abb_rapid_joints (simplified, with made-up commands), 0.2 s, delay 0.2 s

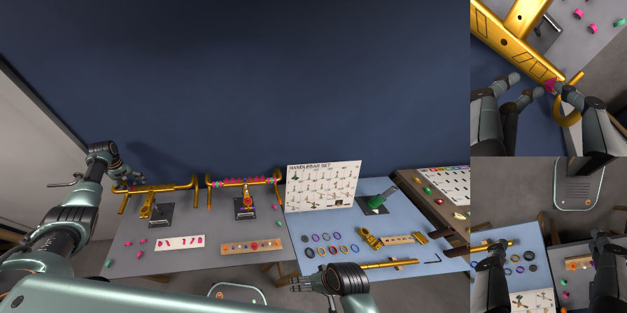R joints -40 14 128 12 -88 -85, 203 -269 944, -2 2 -100, -6 100 2, 126, tips 0 -75 146, 12 74 147, -12 74 147. L joints 31 38 53 32 -95 -63, 496 566 1023, -7 -3 -100, -76 65 4, 33, tips 0 17 145, 12 -52 147, -12 -14 146. Torso joints 932. Base. Head 6 47. Camera 131 10 1693, 68 7 -73, 11 -99 0
T_ROB_R: MoveAbsJ [-39.6,14.3,127.7,12.3,-88.0,-84.9], v10, fine, tool0;
T_ROB_R: g_MoveTo 126.1;
T_ROB_R: Set_thumb [0.0,-74.9,145.6];
T_ROB_R: Set_index [11.5,73.7,146.7];
T_ROB_R: Set_middle [-11.5,73.7,146.7];
T_ROB_L: MoveAbsJ [31.1,38.5,52.7,32.0,-94.5,-62.7], v10, fine, tool0;
T_ROB_L: g_MoveTo 33.2;
T_ROB_L: Set_thumb [0.0,17.2,145.4];
T_ROB_L: Set_index [11.5,-52.3,147.1];
T_ROB_L: Set_middle [-11.5,-13.9,146.3];
Set_torso [931.8];
Set_base [0.0,0.0,0.0];
Set_head [6.2,47.1];

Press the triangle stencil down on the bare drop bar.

T_ROB_R: Set_index [11.5,73.6,146.8];
T_ROB_R: Set_middle [-11.5,73.6,146.8];
T_ROB_L: MoveAbsJ [31.6,37.9,52.5,31.3,-94.7,-62.5], v20, fine, tool0;
T_ROB_L: g_MoveTo 34.2;
T_ROB_L: Set_thumb [0.0,17.3,145.4];
T_ROB_L: Set_index [11.5,-52.7,147.1];
T_ROB_L: Set_middle [-11.5,-15.7,146.3];
Set_base [-0.1,-0.1,0.0];
